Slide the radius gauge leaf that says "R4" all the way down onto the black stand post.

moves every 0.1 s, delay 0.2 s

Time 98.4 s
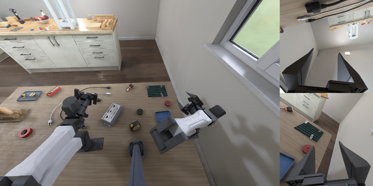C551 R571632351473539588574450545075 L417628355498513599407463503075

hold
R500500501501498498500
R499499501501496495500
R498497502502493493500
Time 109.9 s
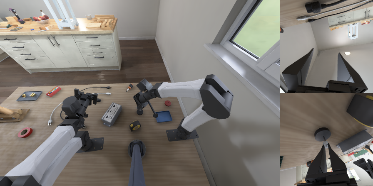C551 R505655339454589508437474427011 L417628355498513599407463503075

R501504500499502500500
R501504500498504500500
R501504500
hold
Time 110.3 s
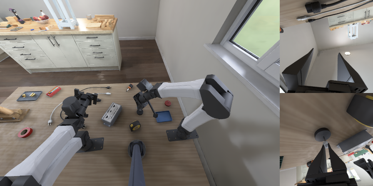C551 R505655339454589508436474427011 L417628355498513599407463503075

hold
hold
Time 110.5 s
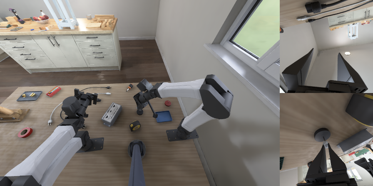C551 R505655339454589508435473428011 L417628355498513599407463503075

hold
R501505500
R501506500499502500500
R501507501
R500508502
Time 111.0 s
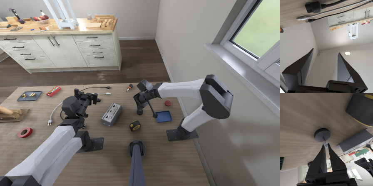C551 R505655339454589508435473429011 L417628355498513599407463503075

hold
R500508501
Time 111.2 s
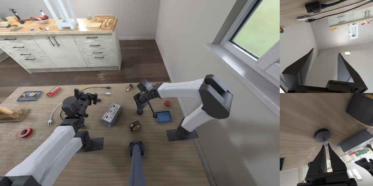C551 R505656339454588508435473429011 L417628355498513599407463503075

R501509500
R502510500
hold
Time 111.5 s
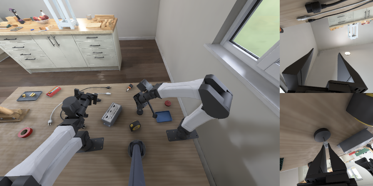C551 R504656339454588509435473429011 L417628355498513599407463503075

hold
hold
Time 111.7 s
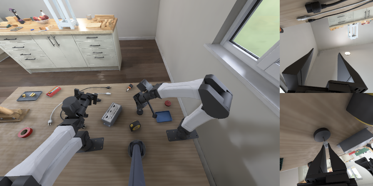C551 R504656340453588509435473429011 L417628355498513599407463503075

R503511499
R503513499
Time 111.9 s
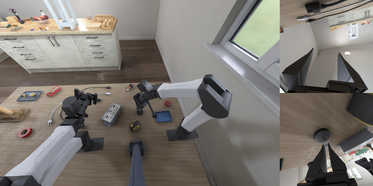C551 R504656339453588509435473429011 L417628355498513599407463503075

R502512499
R502510500
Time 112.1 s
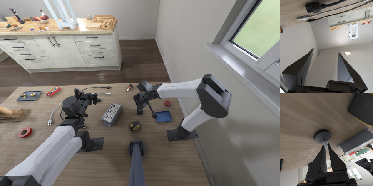C551 R504658339454588509435473429011 L417628355498513599407463503075

R502509500499502499500
R502509499
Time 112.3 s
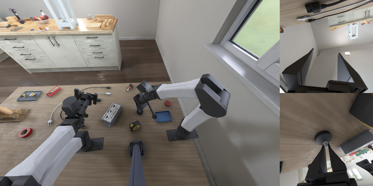C551 R504659339454588509435473429011 L417628355498513599407463503075

hold
hold
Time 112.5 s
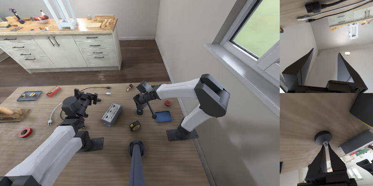C551 R504659339454588509435473429011 L417628355498513599407463503075

R501501501500501500510
R500493503501501501515
R501488504
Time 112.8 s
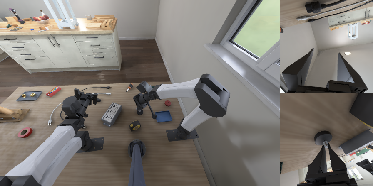C551 R504659339453588509435473430011 L417628355498513599407463503075

R502482504503501500514
R501475505508501503500
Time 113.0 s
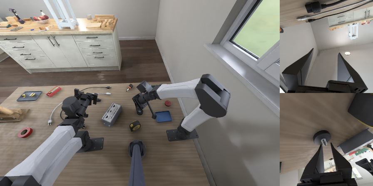C551 R504658339452588508435471429026 L417628355498513599407463503075

R502472503512500507515
R505472498515500508500
